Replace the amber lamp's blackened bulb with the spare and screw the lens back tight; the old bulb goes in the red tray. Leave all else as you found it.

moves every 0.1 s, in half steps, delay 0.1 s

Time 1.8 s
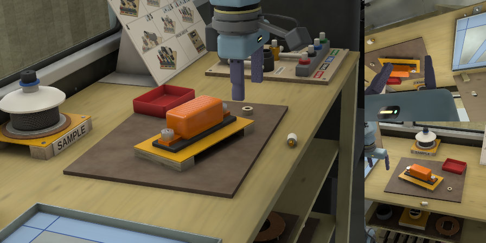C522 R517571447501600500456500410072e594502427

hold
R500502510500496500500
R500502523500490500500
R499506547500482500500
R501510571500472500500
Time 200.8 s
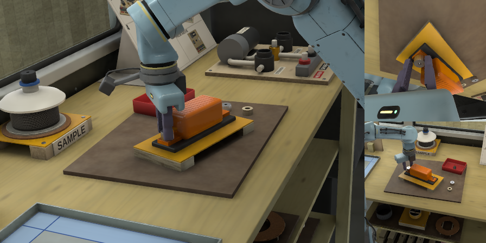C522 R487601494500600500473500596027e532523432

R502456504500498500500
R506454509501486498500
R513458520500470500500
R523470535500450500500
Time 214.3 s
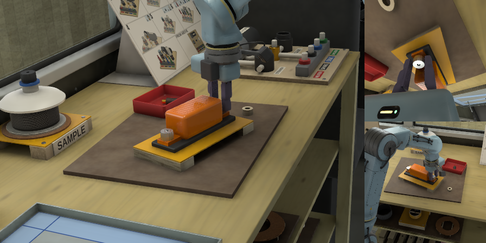C522 R517602518500600500565500424026e564513463

R503500510500410500500
R500500507500430500492
R498500503500484500500
R496502495500552500500
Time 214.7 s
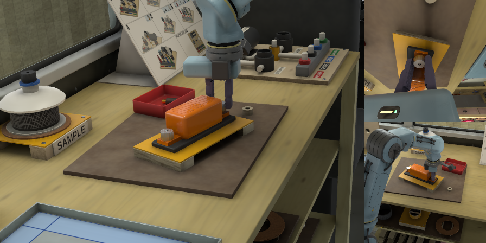C522 R517602519500600500596500473023e567514466

R496502492500592500500
R494502491500604500494
R493502492500600500500
R495502494500582500500
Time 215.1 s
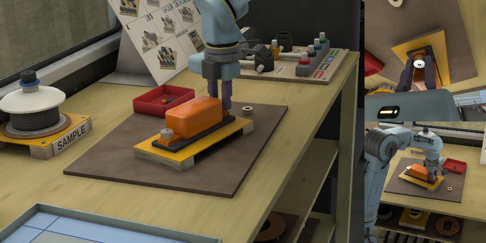C522 R516602518500600500560500420023e564513464

R495502496500548500510
R503502500500482500504
R509500502500424500500
R510500507500400500500
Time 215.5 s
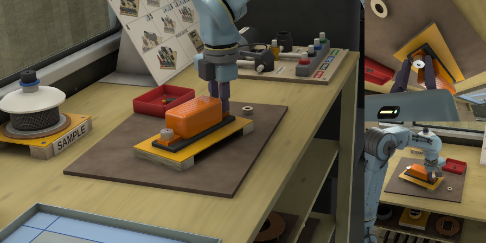C522 R516602517501600500550500413027e563513462

R506500509502396501500
R503500510500408500500
R501498508500428500492
R496500505500484500500
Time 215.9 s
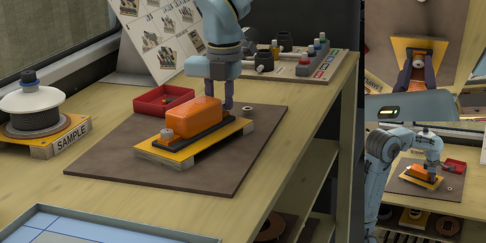C522 R517602519500600500594500466025e566513465

R498500496500552500500
R496502492500592500500
R494502491499604502495
R493502492499600502500
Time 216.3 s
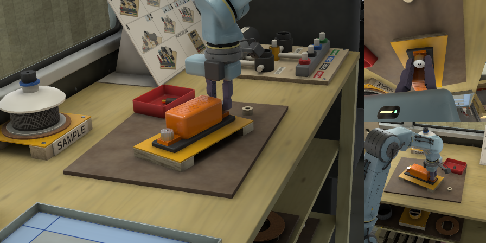C522 R517602518500600500574500432022e565513465

R495502494500580500500
R496500495500560500500
R498500496500530500500
R498500499500508500500
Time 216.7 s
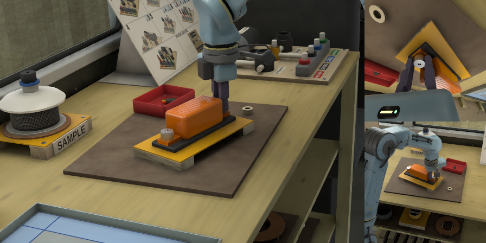C522 R516602517500600500529500404022e562513462

hold
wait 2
R506500502500456500510
R510498503500414500504
R512498507500396500500
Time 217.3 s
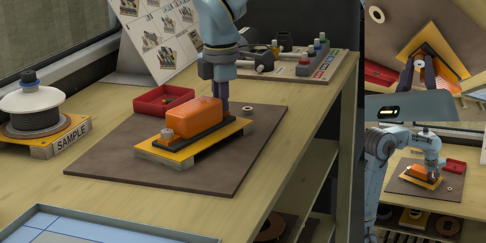C522 R516602517501600500539500408023e563513462

R508498509500398500500
R504500511500410500500
R500500510500426500500
R498500503500478500492
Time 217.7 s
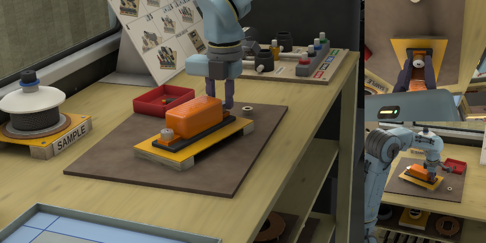C522 R518602519500600500591500459026e567513465

R496500495500546500500
R496500489499590502500
R494500491499602502500
R493500492500600500494
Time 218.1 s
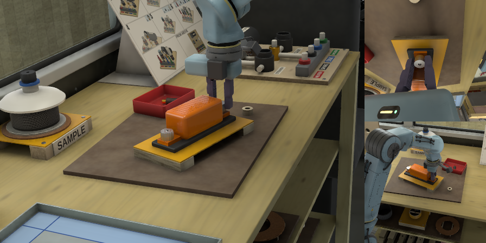C522 R517602518500600500581500441023e566513465

R493500492500586500500
R495500496500556500510
R501500498500490500504
R506500502500428500500
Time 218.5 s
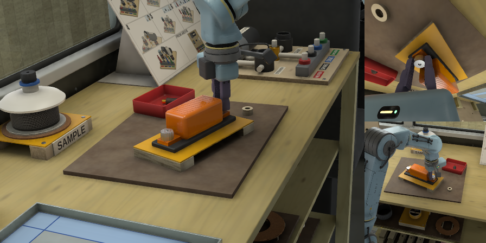C522 R516602517500600500533500406024e563513462

R510500507500402500500e513500510
R508500509500394500500
R503500510500406500500
R500500510500426500500
